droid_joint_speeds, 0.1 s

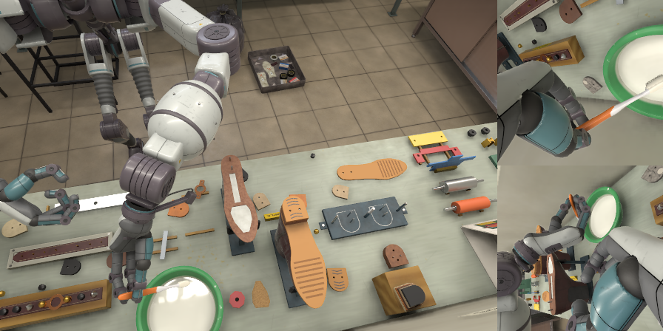R joints 116 43 -66 91 119 -47 82, 842 0 299, -25 97 -1, 78 19 -59, 16, tips 24 33 133, 26 84 136, 9 54 93. L joints 135 28 -93 63 103 -46 -128, 1083 89 223, 94 -13 -31, 32 66 68, 3, tips 22 -46 154, 30 -70 154, 6 -69 154. Torso joints 280. Base. Camera 1229 277 909, -48 16 -86, 27 96 3

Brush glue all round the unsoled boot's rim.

[-0.04, 0.00, -0.01, -0.01, 0.00, 0.01, -0.03, 0.86, 0.000, 0.000, 0.000, 0.000, 0.000, 0.000, 0.000, 0.000, 0.000, 0.12, 0.37, 0.08, 0.48, -0.16, -0.15, 0.19, 1.00, 0.000, 0.000, 0.000, 0.000, 0.000, 0.000, 0.000, 0.000, 0.000, 0.020, 0.000, 0.000, 0.00]
